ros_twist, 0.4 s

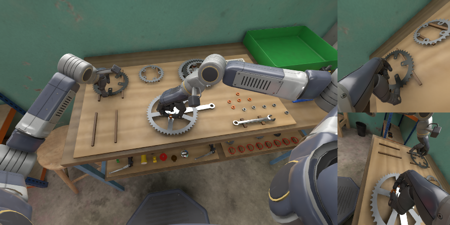R 408 -63 51, -19 2 -98, 42 90 -6, 3, tips 17 33 107, 19 58 108, 6 45 66, -10 42 59, -21 41 53. L 604 182 34, 0 0 -100, -100 1 0, 35, tips 15 -12 111, 15 -82 112, 6 -44 74, -10 -41 66, -21 -39 60. Base. Camera 105 -11 540, 55 -8 -83, -15 -99 0

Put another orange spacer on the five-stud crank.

right_twist: {linear: {x: -0.001, y: 0.001, z: -0.013}, angular: {x: 0.00, y: 0.01, z: 0.00}}
right_gripper: {position: 0.001}
right_thumb: {thumb_x: 0.000, thumb_y: 0.000, thumb_z: 0.000}
right_index: {index_x: 0.000, index_y: 0.000, index_z: 0.000}
right_middle: {middle_x: 0.000, middle_y: 0.000, middle_z: 0.000}
right_ring: {ring_x: 0.000, ring_y: 0.000, ring_z: 0.000}
right_little: {little_x: 0.000, little_y: 0.000, little_z: 0.000}
left_twist: {linear: {x: 0.000, y: 0.000, z: 0.000}, angular: {x: 0.00, y: 0.00, z: 0.00}}
left_gripper: {position: 0.035}
left_thumb: {thumb_x: 0.000, thumb_y: 0.000, thumb_z: 0.000}
left_index: {index_x: 0.000, index_y: 0.000, index_z: 0.000}
left_middle: {middle_x: 0.000, middle_y: 0.000, middle_z: 0.000}
left_ring: {ring_x: 0.000, ring_y: 0.000, ring_z: 0.000}
left_little: {little_x: 0.000, little_y: 0.000, little_z: 0.000}
cmd_vel: {linear: {x: 0.000, y: 0.000}, angular: {z: 0.000}}
